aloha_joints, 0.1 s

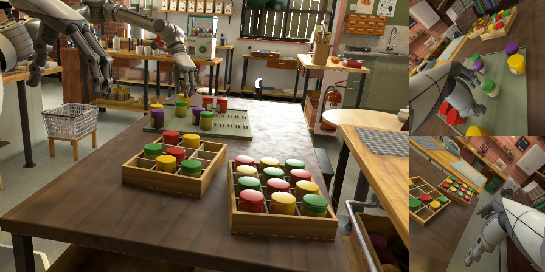R joints 75 73 -35 97 -104 94 -143, 616 -291 254, 0 0 -100, 100 0 0, 104, tips 9 -10 133, 25 112 135, 6 113 135, -11 113 131. L joints 106 96 -111 100 127 -45 -32, 605 482 96, 0 0 -100, -76 65 0, 52, tips 13 -17 134, 26 -85 136, 6 -85 136, -11 -44 71. Torso joints 579. Base. Camera 938 -800 365, -17 93 -32, 98 20 6
[1.851, 1.668, -1.941, 1.746, 2.225, -0.778, -0.558, 0.50, 0.013, -0.017, 0.134, 0.026, -0.085, 0.136, 0.006, -0.085, 0.136, -0.011, -0.044, 0.071, 1.317, 1.269, -0.605, 1.694, -1.810, 1.642, -2.488, 1.00, 0.009, -0.010, 0.133, 0.025, 0.112, 0.135, 0.006, 0.113, 0.135, -0.011, 0.113, 0.131, 0.579, 0.000, 0.000, 0.000]

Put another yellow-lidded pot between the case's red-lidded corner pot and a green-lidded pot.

[1.748, 1.634, -1.855, 1.489, 2.447, -1.001, -0.970, 0.51, 0.013, -0.016, 0.134, 0.026, -0.085, 0.136, 0.006, -0.085, 0.136, -0.011, -0.044, 0.071, 1.314, 1.269, -0.606, 1.696, -1.811, 1.640, -2.487, 1.00, 0.009, -0.010, 0.133, 0.025, 0.112, 0.135, 0.007, 0.113, 0.135, -0.011, 0.113, 0.131, 0.580, 0.000, 0.000, 0.000]
